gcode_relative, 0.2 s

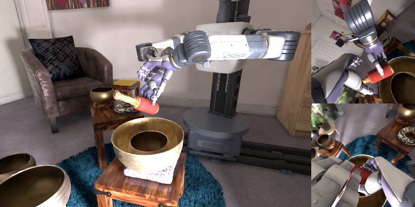R 661 1 535, 55 44 -71, 13 -89 -45, 47, tips 15 16 125, 21 78 125, 4 78 125, -12 78 122, -28 75 109. L 675 41 622, 29 -42 -86, 29 90 -34, 90, tips 15 6 125, 21 -99 125, 4 -99 125, -12 -100 122, -28 -100 105. Base. Camera 1132 498 781, -68 -65 -33, -69 72 -1

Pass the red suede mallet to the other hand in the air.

T1 G91 G1 X-0.2 Y5.2 Z0.9 A-0.1 B-0.2 C1.3 S32.5
T2 G91 G1 X0.5 Y-2.7 Z-2.2 A1.0 B-0.5 C-0.8 S89.8
